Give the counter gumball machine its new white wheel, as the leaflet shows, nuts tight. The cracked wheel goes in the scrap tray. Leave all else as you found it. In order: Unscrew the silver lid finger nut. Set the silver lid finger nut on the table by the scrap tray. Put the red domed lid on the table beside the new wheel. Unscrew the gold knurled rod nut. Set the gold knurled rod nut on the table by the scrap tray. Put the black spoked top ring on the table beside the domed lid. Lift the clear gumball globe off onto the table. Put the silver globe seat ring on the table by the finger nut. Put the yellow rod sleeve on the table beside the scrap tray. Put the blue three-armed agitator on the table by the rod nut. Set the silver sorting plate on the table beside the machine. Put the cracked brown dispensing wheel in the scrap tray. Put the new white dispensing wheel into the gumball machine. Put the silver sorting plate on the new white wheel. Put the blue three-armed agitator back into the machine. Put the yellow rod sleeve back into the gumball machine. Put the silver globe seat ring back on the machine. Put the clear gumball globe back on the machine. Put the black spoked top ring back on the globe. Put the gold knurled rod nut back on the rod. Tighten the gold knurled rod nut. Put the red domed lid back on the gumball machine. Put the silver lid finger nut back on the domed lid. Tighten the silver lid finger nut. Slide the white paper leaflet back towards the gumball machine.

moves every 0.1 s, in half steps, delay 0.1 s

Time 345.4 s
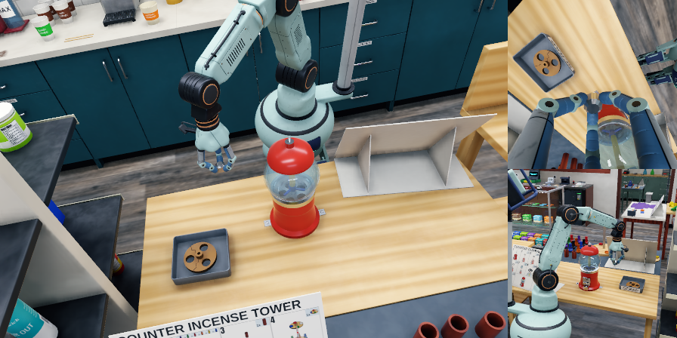C545 R456670430500600500581500559021t500483646i517510646m484509646e504583496

R576426492500476500500
R579430492500476500500
R582434492500476497500
R586438490500476497500
R590444489501476499500
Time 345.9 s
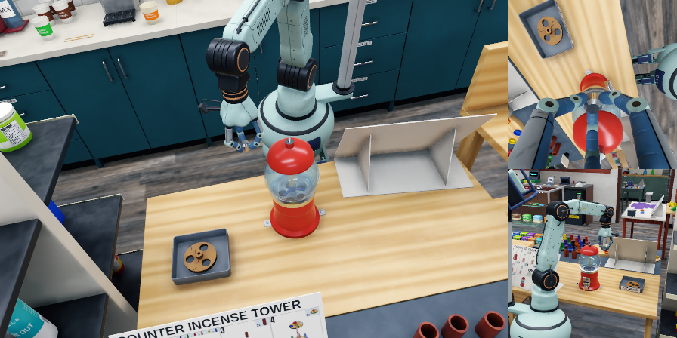C545 R479649428500600499564501577021t500483646i517510646m484509646e516578507

R593454489501476499500
R595462490500476497500
R585476492500478497500
R563490494500484500500
R538500495500492500500
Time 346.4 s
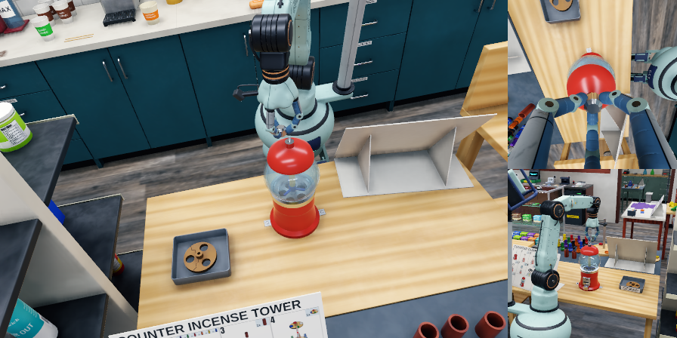C545 R502640426499600500547500588021t500483646i517510646m484509646e519577511

R517502497500496497500
hold
hold
hold
hold
R499508499
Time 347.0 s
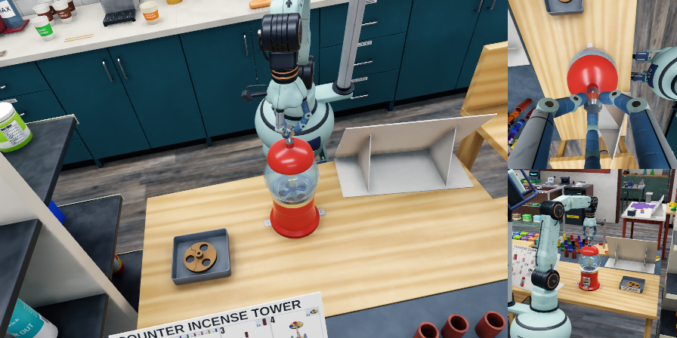C545 R504641425501600500545500589021t500483646i517510646m484509646e520577511

R499518499
R499520499501500501500
R500518500
R500516500t500513494i484491492m517490490
R500514500i485491492
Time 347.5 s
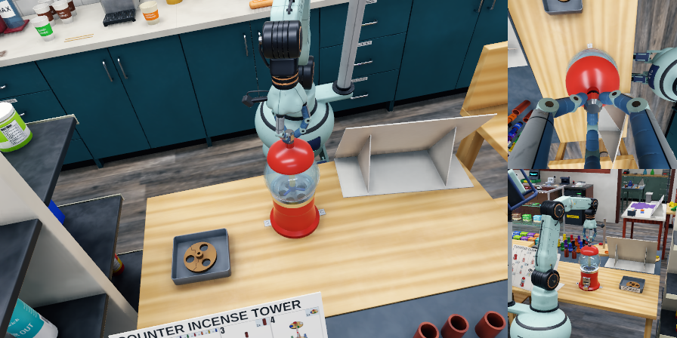C545 R504645425500600500545500589021t500483646i517510646m484509646e519577510

R500508500
hold
Rt500515493i482489490m520488488
Rt500516492i480488488m522487486
R499502499499508501500t500518490i478487486m524486483
R499502499499546501500m524486484
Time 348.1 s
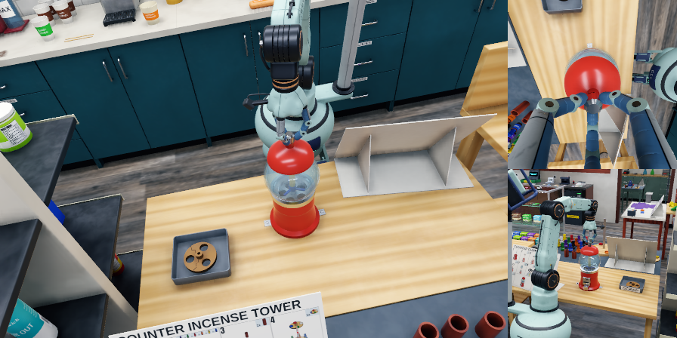C545 R504646425500600500547500588021t500484646i517510646m484510646e520577510

R497502500500586500500t500518491
R497502500500606500500
R497502500501610501500
R499502501501612501500
R499502501500612503500
